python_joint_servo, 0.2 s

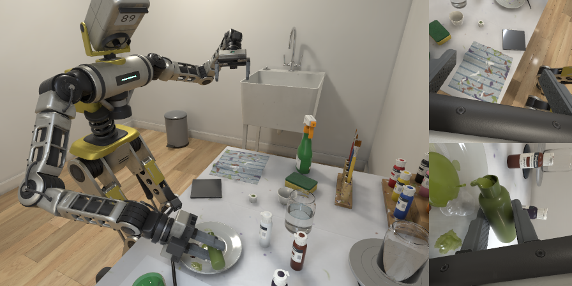R joints 18 40 -18 83 -119 25 -117, 610 -320 56, 88 28 -39, 34 22 91, 30. L joints 45 64 -10 109 -67 89 -33, 413 247 338, 26 -73 -63, -95 -30 -6, 110. Torso joints 359. Camera 804 -710 556, -40 80 -44, 90 44 -2
right.servo_j([0.317, 0.701, -0.316, 1.446, -2.070, 0.440, -2.037])
right.gripper.move(0.030)
left.servo_j([0.789, 1.114, -0.170, 1.910, -1.173, 1.549, -0.580])
left.gripper.move(0.110)
torso.move(0.359)

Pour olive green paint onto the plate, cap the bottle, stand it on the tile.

right.gripper.move(0.024)
